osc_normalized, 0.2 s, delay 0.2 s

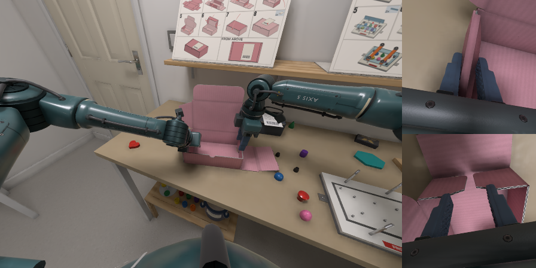R 503 -117 76, 3 8 -100, -100 1 -3, 47. L 527 82 42, 67 -5 -74, -6 -100 1, 20. Base. Camera 114 6 412, 79 5 -62, 7 -100 0

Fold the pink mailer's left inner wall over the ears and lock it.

[0.000, 0.000, 0.000, 0.000, 0.000, 0.000, 0.14, 0.001, 0.004, -0.001, -0.004, 0.000, -0.004, 0.82, 0.000, 0.000, 0.000]
